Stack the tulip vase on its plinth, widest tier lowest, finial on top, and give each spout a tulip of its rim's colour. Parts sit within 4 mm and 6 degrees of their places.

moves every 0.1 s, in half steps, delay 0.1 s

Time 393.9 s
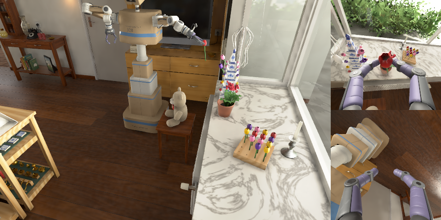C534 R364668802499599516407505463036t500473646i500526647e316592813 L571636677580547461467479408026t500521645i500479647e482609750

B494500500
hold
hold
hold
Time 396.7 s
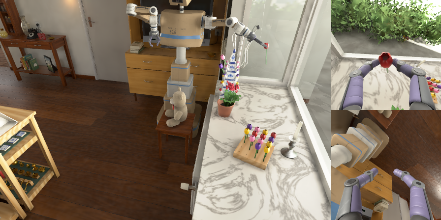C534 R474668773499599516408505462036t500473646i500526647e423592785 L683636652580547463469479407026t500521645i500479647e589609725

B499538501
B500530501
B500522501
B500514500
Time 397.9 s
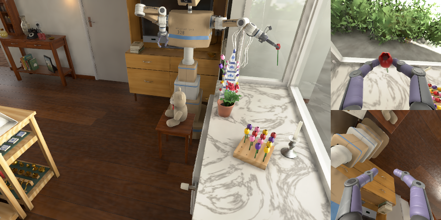C534 R491668769499599516408505461036t500473646i500526647e443592779 L700638649580548465472479406026t500521645i500479647e610609719

L506566535508478517500
L506580545511474519500
L508586550512472522500
L505588554512470522500
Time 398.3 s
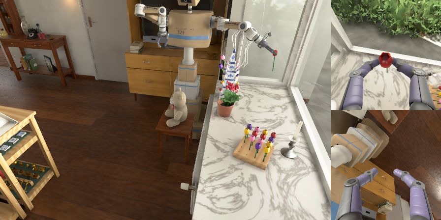C534 R491668769499599516408505461036t500473646i500526647e443592779 L702654657578560482490483402026t500521645i500479647e614611718

L504588555510468521500
L500586558509468523500
L498580558509470523500
L496578564509470523500
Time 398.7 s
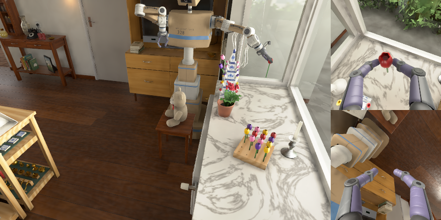C534 R491668769499599516408505461036t500473646i500526647e443592779 L702673669569573504515491402026t500521645i500479647e623614717

L494576568510468521500
L490576570509466523500
L486572572507466522500
L484568576506468520500
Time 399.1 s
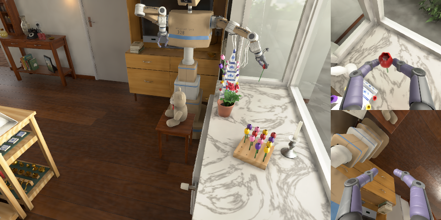C534 R491668769499599516408505461036t500473646i500526647e443592779 L701691683553581523538501408026t500521645i500479647e633618718

L479562579507468522500
L474556583507468522500
L471554588507468522500
L465546590507468522500
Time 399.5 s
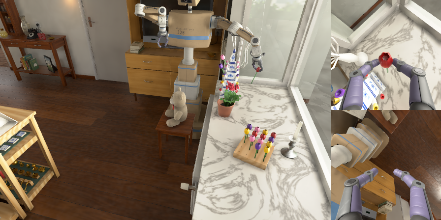C534 R491668769499599516408505461036t500473646i500526647e443592779 L696705699534586538558513419026t500521645i500479647e639620719

L461538589509468523500
L458528582509472523500
L460518572508478520500
L465512553506484516500
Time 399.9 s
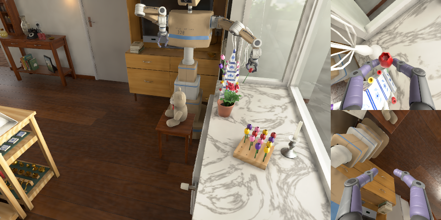C534 R491668769499599516408505461036t500473646i500526647e443592779 L687713717511587548570528434026t500521645i500479647e643620720

L473510537505488511500
L484504521503494507500
L492500512
hold
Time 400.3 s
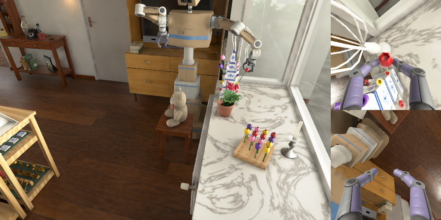C534 R491668769499599516408505461036t500473646i500526647e443592779 L682715723501586551573535440026t500521645i500479647e645620720

L498496503
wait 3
L491506499
L485516497
L481522497499498497500
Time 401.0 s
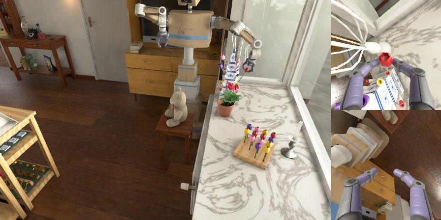C534 R491668769499599516408505461036t500473646i500526647e443592779 L682716723501586551572535440026t500521645i500479647e645620720

L478522500498498496500
L477522502496498495500
L478520500496498495500
L480520501496496495500
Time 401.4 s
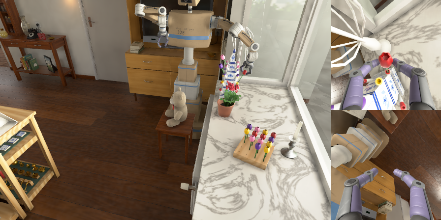C534 R491668769499599516408505461036t500473646i500526647e443592779 L678721722502586550574532441026t500521645i500479647e642623719

L482520502498496496500t500491497i500517494
hold
L494500501498500499500
hold
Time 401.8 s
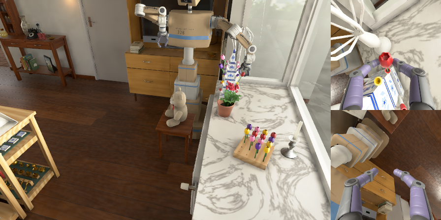C534 R491668769499599516408505461036t500473646i500526647e443592779 L675726722504587549576530442026t500522645i500479647e639625719

hold
Lt500493498i500512496
L499498502t500497499i500504499
Lt500501500i500499500
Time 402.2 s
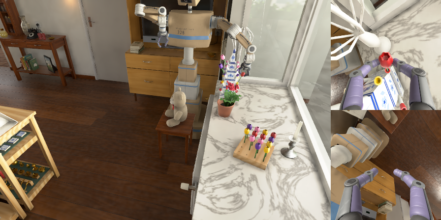C534 R491668769499599516408505461036t500473646i500526647e443592779 L675725722504587549576529442026t500522646i500479647e638625718

Lt500503500i500497500
Lt500505500i500495500
Lt500507500i500492500
Lt500505500i500494500
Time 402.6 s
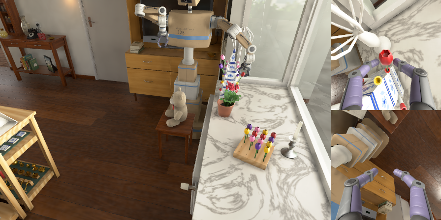C534 R491668769499599516408505461036t500473646i500526647e443592779 L674726722504587549576529442033t500526646i500476647e639625718

hold
hold
hold
L503476499
L508456496
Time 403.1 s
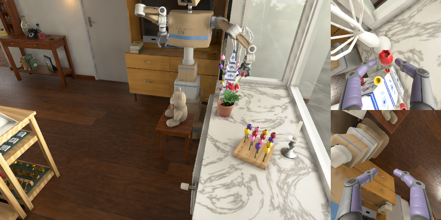C534 R491668769499599516408505461036t500473646i500526647e443592779 L675725722504587549576529442042t500530646i500471647e639625718

L511450495501502498500
L513456494
L522458488503506495500
L535456483504512491500
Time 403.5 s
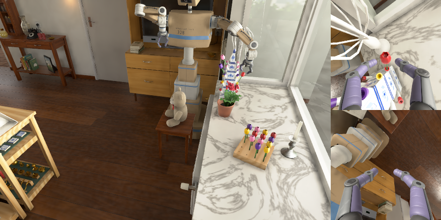C534 R491668769499599516408505461036t500473646i500526647e443592779 L678716720505587549576529441042t500530646i500471647e639619719

L548446474504518486500
L557436468504522483500
L559430465500524481500
L559424465497526479500
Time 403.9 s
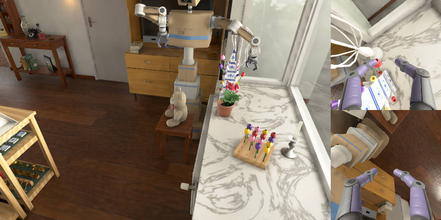C534 R491668769499599516408505461036t500473646i500526647e443592779 L689705713521584550569523432042t500530646i500471647e639617719

L554418466494526480500
L550412468492526483500
L546408470489526483500
L540408471485526486500
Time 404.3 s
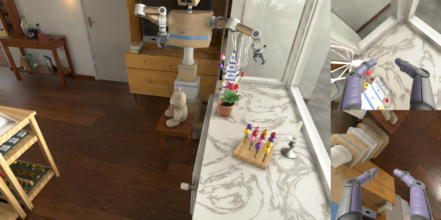C534 R491668769499599516408505461036t500473646i500526647e443592779 L701687705540583540558511419042t500530646i500471647e634612719

L535402473485526490500
L529396474483524493500
L521396478482522498500
L515398481483520501500
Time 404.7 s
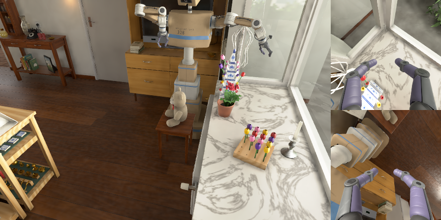C534 R491668769499599516408505461036t500473646i500526647e443592779 L709667698551583521542497409042t500530646i500471647e629602720

L511406483486518503500
L506414487489516505500
L503436492492510504500
L501452496493506503500
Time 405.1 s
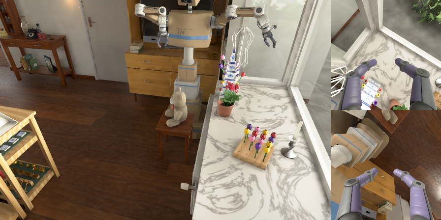C534 R491668769499599516408505461036t500473646i500526647e443592779 L711648694550586507531490405042t500530646i500471647e631590726

L498464499496506502500
L497470501496504502500
L497482501
hold
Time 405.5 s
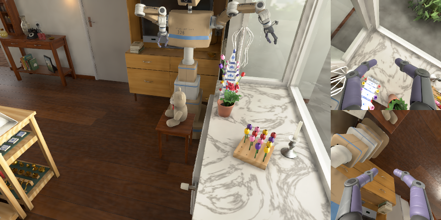C534 R491668769499599516408505461036t500473646i500526647e443592779 L711642693549587503528487405042t500530646i500471647e633585729

hold
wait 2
B500498500
L498496503500502500500 B500493500
B500485500
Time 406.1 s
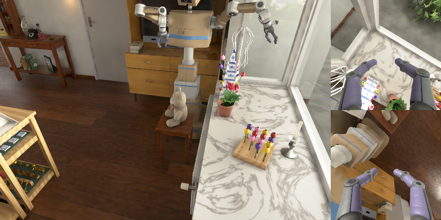C534 R491668769499599516408505461036t500473646i500526647e443592779 L711642693549587503528487405042t500530646i500471647e633585729

B500476499
B500468499
B501461499
B501454498
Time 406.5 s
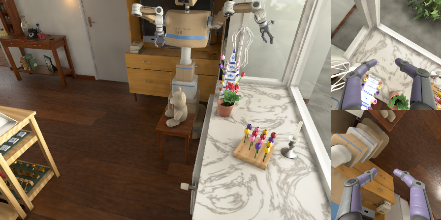C534 R481668771499599516408505462036t500473646i500526647e433592783 L702641695549587502527487405042t500530646i500471647e623584732

B501448498
R501498503 B500441498
L496494507 B500438498
B500432498
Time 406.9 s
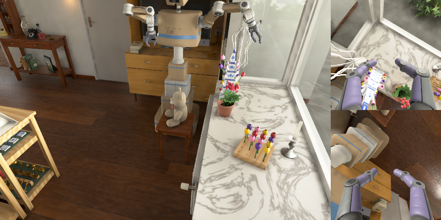C534 R460669777499599516408505462036t500473646i500526647e413592789 L680642699549587502527487404042t500530646i500471647e602585737

B501431498
B501427497
B501427497
B501426497
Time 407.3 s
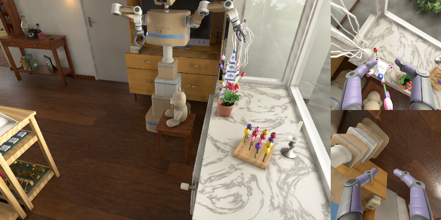C534 R432669785499599516407505463036t500473646i500526647e384592797 L651641707549587502526487404042t500530646i500471647e574585744

B500428498
B500431498
B501432498
B501436498
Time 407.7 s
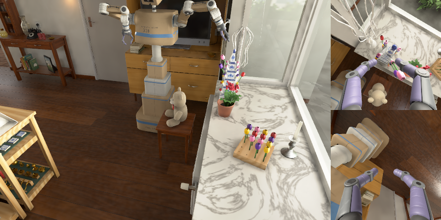C534 R402669795499599516407505463036t500473646i500526647e355592806 L621641714549587501525487404042t500530646i500471647e544585752

B500441498
B500445498
B501453498
B501459498
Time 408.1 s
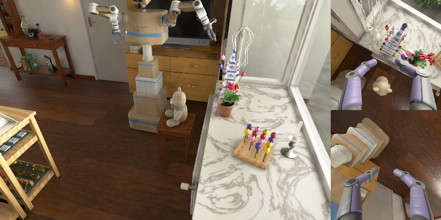C534 R377669802499599516407505464036t500473646i500526647e330592814 L595641720549587501525487404042t500530646i500471647e519585759

B500466499
B500473499
B500481500
B500490500
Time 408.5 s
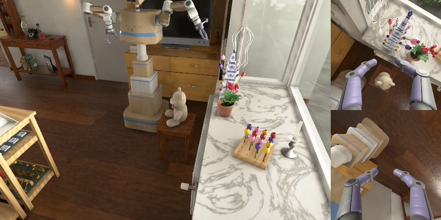C534 R362669807500599516407505464036t500473646i500526647e315592819 L580641724549587501524487404042t500530646i500471647e504585763

hold
B502500500
B504501500
B507501500
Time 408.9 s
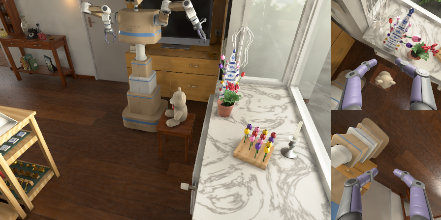C534 R360668807499599516407505464036t500473646i500526647e313592819 L578642725549587501524487404042t500530646i500471647e502585763

B509500500
B511500500
B513500500
B515500499
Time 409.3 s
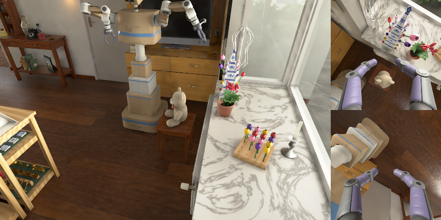C534 R359669803499599516407505464036t500473646i500526647e312592816 L577642721549587501524487404042t500530646i500471647e501585760

B517500499
B519500500
B521500500
B523500499
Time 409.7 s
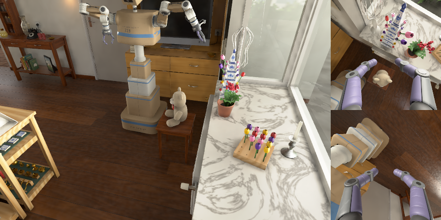C534 R357668797499599516407505464036t500473646i500526647e310592809 L575642714549587501524487404042t500530646i500471647e498585753

B525501499
B528501500
B529500500
B531500499
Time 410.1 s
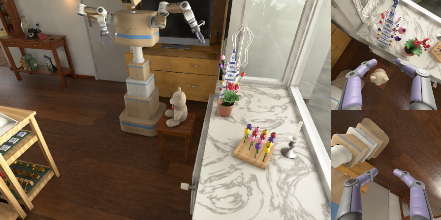C534 R354669787499599516407505465036t500473646i500526647e307592799 L572642704549587501524487404042t500530646i500471647e495585743

B532500499
B534500499
B536500499
B537501499
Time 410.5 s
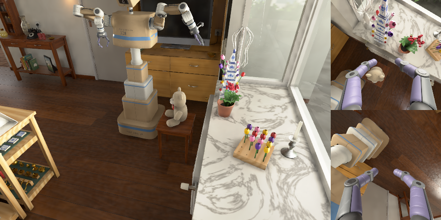C534 R350668774499599516407505465036t500473646i500526647e303592786 L568641690549587500524487404042t500530646i500471647e491585730

B539501500
B540500500
B542500499
B543500499
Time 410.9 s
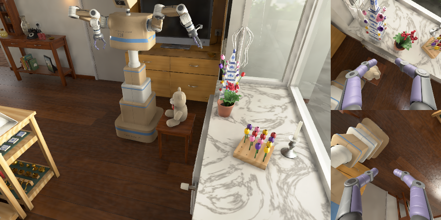C534 R345668758499599516407505465036t500473646i500526647e298592771 L563642674549587500524487404042t500530646i500471647e486585714

B544500499
B544500499
B545501499
B546501499
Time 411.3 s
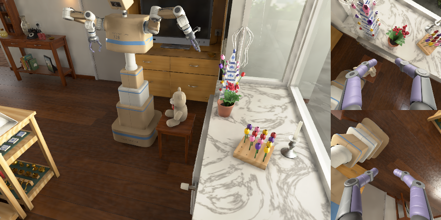C534 R339669741500599516406505465036t500473646i500526647e292592754 L556642656549587500523487404042t500530646i500471647e480585696

B547500499
B549500499
B549500499
B550501499
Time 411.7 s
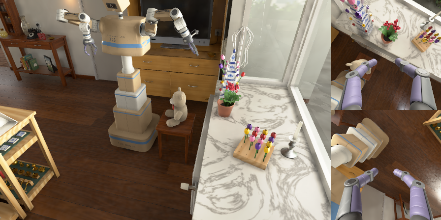C534 R333668722499599516406505465036t500473646i500526647e286592735 L550642637549587500523487404042t500530646i500471647e474585677

B549501499
B551500499
B550500499
B551500499
